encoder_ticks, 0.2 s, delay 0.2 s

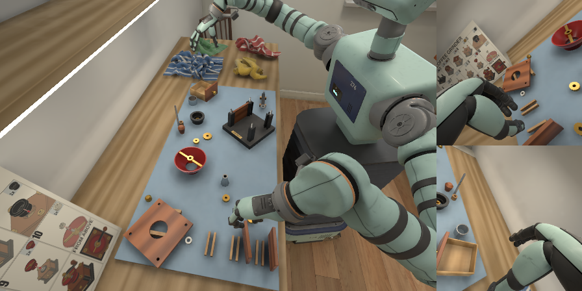R joints 75 83 -36 99 112 -91 49, 568 -320 203, 0 0 -100, 97 25 0, 81, tips 13 -10 103, 18 89 104, 3 90 105. L joints 37 81 1 109 106 -97 56, 517 388 154, 1 -4 -100, -100 7 -1, 16, tips 13 -25 105, 18 -54 105, 3 -54 105. Torso joints 180. Camera 598 555 594, -6 -65 -76, -100 9 0
2902,2990,1636,3178,3322,1013,2600,81,13,-10,103,18,89,104,3,90,105,2474,2975,2057,3285,3251,941,2685,16,13,-25,105,18,-54,105,3,-54,105,180

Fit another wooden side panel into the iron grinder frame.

2903,2990,1635,3179,3322,1013,2601,81,13,-10,103,18,89,104,3,90,105,2457,2989,2076,3284,3255,922,2687,16,13,-25,105,18,-54,105,3,-54,105,180
